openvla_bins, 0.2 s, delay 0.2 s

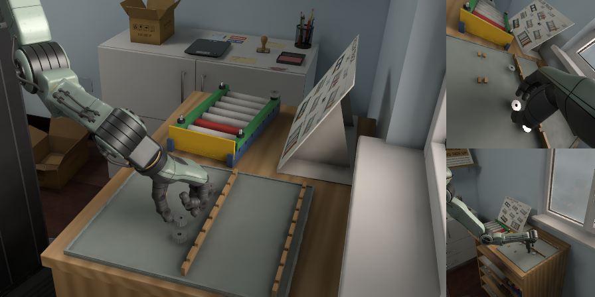R -90 131 1027, -3 86 50, 83 -26 49, 38, tips 19 27 148, 31 84 150, 8 85 150, -13 48 80. Base. Camera 668, 4 -87 -49

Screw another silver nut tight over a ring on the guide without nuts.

128 130 129 128 128 128 84 128 128 128 128 128 128 128 128 128 128 128 128 128 128 128
